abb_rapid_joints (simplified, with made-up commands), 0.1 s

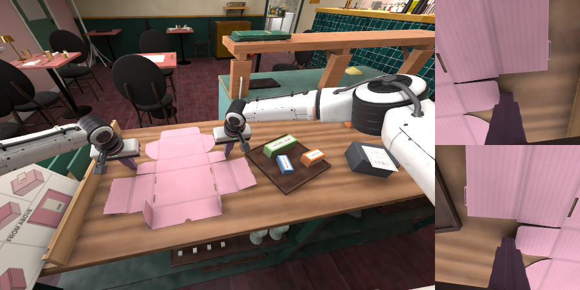R joints 94 24 -117 74 84 -54 55, 635 -163 22, 34 0 -94, -1 100 0, 0. L joints 85 34 -100 76 73 -62 48, 633 219 21, 34 0 -94, 0 100 0, 0. Torso joints 339. Base. Head -12 42. Camera 152 -18 515, 73 -16 -67, -21 -98 0
T_ROB_R: MoveAbsJ [94.4,24.2,-116.7,73.8,83.9,-54.4,54.8], v10, fine, tool0;
T_ROB_R: g_MoveTo 0.0;
T_ROB_L: MoveAbsJ [84.7,34.2,-100.0,76.2,73.5,-62.4,48.1], v10, fine, tool0;
T_ROB_L: g_MoveTo 0.0;
Set_torso [339.0];
Set_base [0.0,0.0,0.0];
Set_head [-12.1,42.1];

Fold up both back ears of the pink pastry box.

T_ROB_R: MoveAbsJ [94.1,24.4,-116.7,73.8,83.7,-54.2,54.6], v30, fine, tool0;
T_ROB_R: g_MoveTo 0.5;
T_ROB_L: MoveAbsJ [84.6,34.5,-100.0,76.2,73.5,-62.2,47.9], v30, fine, tool0;
T_ROB_L: g_MoveTo 0.5;
Set_base [-0.1,0.0,0.0];
